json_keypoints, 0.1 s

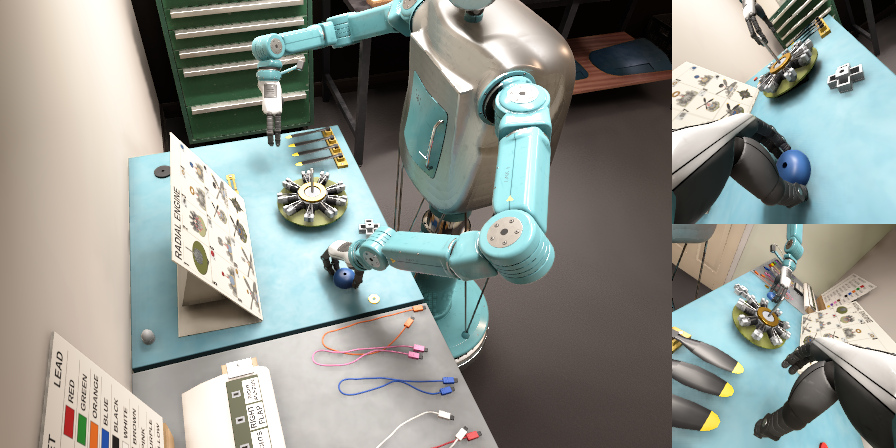R 456 -240 113, 0 0 -100, 26 97 0, 81, tips 15 -1 125, 21 95 125, 4 95 125. L 393 224 15, 1 -1 -100, -51 86 -2, 50, tips 15 -11 125, 21 -75 126, 4 -76 126. Base. Camera 627 930 962, -20 -66 -72, -96 27 2
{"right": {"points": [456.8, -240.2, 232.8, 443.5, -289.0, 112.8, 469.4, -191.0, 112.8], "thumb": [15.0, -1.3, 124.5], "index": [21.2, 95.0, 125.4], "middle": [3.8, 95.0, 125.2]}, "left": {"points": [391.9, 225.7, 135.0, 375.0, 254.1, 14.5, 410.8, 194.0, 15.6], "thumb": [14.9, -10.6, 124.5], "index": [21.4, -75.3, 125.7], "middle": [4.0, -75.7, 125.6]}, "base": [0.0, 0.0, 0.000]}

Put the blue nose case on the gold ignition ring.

{"right": {"points": [456.8, -240.1, 232.8, 443.4, -289.2, 112.8, 469.4, -190.7, 112.9], "thumb": [14.8, -1.3, 124.5], "index": [21.1, 95.5, 125.1], "middle": [3.9, 95.3, 124.8]}, "left": {"points": [391.8, 225.9, 134.6, 379.3, 247.0, 14.2, 406.5, 201.3, 15.1], "thumb": [15.9, -24.6, 123.5], "index": [20.4, -70.3, 124.7], "middle": [4.0, -71.7, 124.6]}, "base": [-0.1, 0.0, 0.000]}
